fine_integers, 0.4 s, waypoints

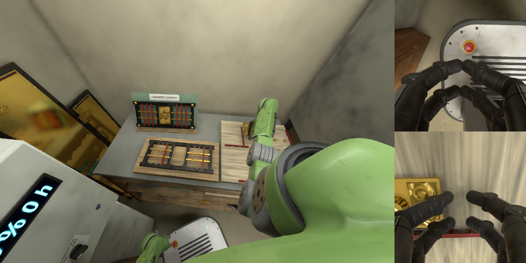R 451 -564 811, 0 0 -100, -87 49 0, 14, tips 18 -15 147, 18 15 147, -18 15 147, -18 -14 147. L 159 157 492, 0 0 -100, 0 -100 0, 0, tips 18 9 146, 18 -4 146, -18 -6 146, -18 7 146. Base. Head -22 50. Camera 102 -31 1498, 59 -24 -77, -38 -92 0
45082,-56370,81128,-15777,27121,23,1380,1844,-1469,14672,1842,1511,14677,-1842,1463,14655,-1842,-1445,14662,15864,15660,49210,-31402,7,22,0,1842,858,14594,1842,-442,14627,-1842,-637,14595,-1842,666,14597,0,0,0,-3913,8786

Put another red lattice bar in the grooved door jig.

45497,-55493,83639,-11749,29094,2,1398,1844,-1531,14657,1842,1549,14684,-1842,1452,14660,-1842,-1529,14677,15878,15649,49209,-31414,7,17,0,1842,573,14461,1842,-73,14477,-1842,-281,14449,-1842,339,14407,-2,5,0,-3905,8786
